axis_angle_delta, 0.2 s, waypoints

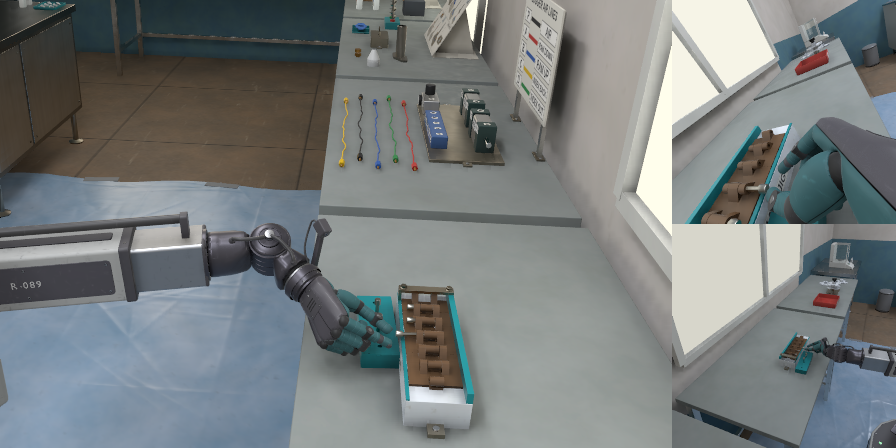R 392 -666 940, 44 -79 -43, -88 -47 -4, 4, tips 15 31 122, 15 65 123, 7 35 83, -8 31 74, -18 32 68. Base. Camera -461 -1048 1583, 78 44 -44, 50 -86 4

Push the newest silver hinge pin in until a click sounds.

position: -0.6 -0.5 0.0; rotation: -0.52 0.44 0.73 0.7; gripper: 0.5; thumb: 0.0 0.0 0.0; index: 0.0 -0.1 0.0; middle: 0.0 0.2 0.4; ring: 0.0 0.1 0.3; little: 0.0 0.1 0.2
base: 0.0 0.0 0.0
